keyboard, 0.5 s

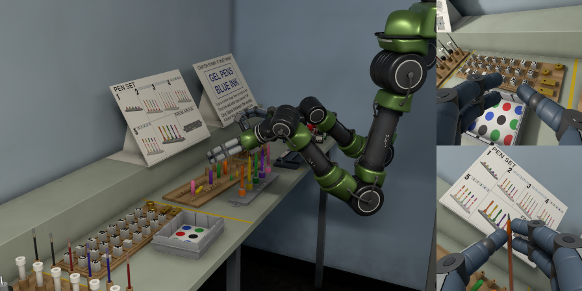R 82 431 1661, -91 -3 41, 32 -68 66, 2, tips 0 -10 146, 12 10 147, -12 9 147. L -16 476 1399, -90 42 -10, 5 34 94, 15, tips 0 17 146, 12 -16 146, -12 -16 147. Base. Camera 1545, 0 30 95, 100 0 0

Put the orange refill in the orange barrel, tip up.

R> a26 f18 s48 k33 e7 l2 x2
